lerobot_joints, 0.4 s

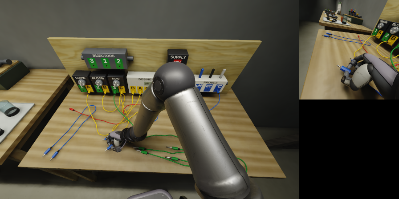R joints 123 -8 22 116 -46 33 42, 383 123 15, -30 47 -83, 84 54 0, 2, tips 15 28 90, 16 47 92, 5 38 53, -8 35 47. Torso joints 711. Base. Head -12 48. Camera 129 -17 603, 66 -14 -74, -21 -98 0
{"j1.pos": 122.8, "j2.pos": -8.0, "j3.pos": 22.3, "j4.pos": 115.8, "j5.pos": -46.5, "j6.pos": 32.6, "j7.pos": 42.1, "grip.pos": 3, "thumb_x.pos": 15.1, "thumb_y.pos": 27.6, "thumb_z.pos": 90.4, "index_x.pos": 16.2, "index_y.pos": 46.8, "index_z.pos": 92.0, "middle_x.pos": 5.5, "middle_y.pos": 37.8, "middle_z.pos": 53.0, "ring_x.pos": -8.4, "ring_y.pos": 35.5, "ring_z.pos": 47.1, "t1.pos": 711.4, "forward.pos": 0.0, "left.pos": 0.0, "turn_left.pos": 0.0, "pan.pos": -12.0, "tilt.pos": 47.9}

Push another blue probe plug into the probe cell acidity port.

{"j1.pos": 129.3, "j2.pos": 7.1, "j3.pos": 28.8, "j4.pos": 120.3, "j5.pos": -61.4, "j6.pos": 24.2, "j7.pos": 55.0, "grip.pos": 0, "thumb_x.pos": 17.9, "thumb_y.pos": 45.5, "thumb_z.pos": 80.4, "index_x.pos": 19.4, "index_y.pos": 29.8, "index_z.pos": 81.1, "middle_x.pos": 5.5, "middle_y.pos": 37.8, "middle_z.pos": 52.0, "ring_x.pos": -8.4, "ring_y.pos": 36.8, "ring_z.pos": 46.1, "t1.pos": 712.3, "forward.pos": 0.1, "left.pos": 0.0, "turn_left.pos": 0.0, "pan.pos": -11.9, "tilt.pos": 47.9}
